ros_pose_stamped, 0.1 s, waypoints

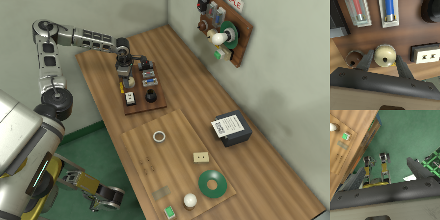R 352 -196 331, 0 0 -100, 0 -100 0, 110. L 142 584 44, 0 0 -100, 8 -100 0, 59. Base. Camera 499 -152 933, -13 55 -82, 98 22 -1
right_pose: {position: {x: 0.3523, y: -0.1964, z: 0.3311}, orientation: {x: -1.000, y: 0.000, z: 0.000, w: 0.000}}
right_gripper: {position: 0.1100}
left_pose: {position: {x: 0.1420, y: 0.5836, z: 0.0443}, orientation: {x: 0.999, y: 0.040, z: -0.001, w: 0.002}}
left_gripper: {position: 0.0594}
base: {forward: 0.0000, left: 0.0000, turn_left: 0.000}

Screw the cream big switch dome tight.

right_pose: {position: {x: 0.3523, y: -0.1965, z: 0.3310}, orientation: {x: -1.000, y: 0.000, z: 0.000, w: 0.000}}
left_pose: {position: {x: 0.1419, y: 0.5836, z: 0.0441}, orientation: {x: 0.963, y: 0.268, z: 0.000, w: 0.002}}
base: {forward: 0.0008, left: -0.0001, turn_left: 0.000}
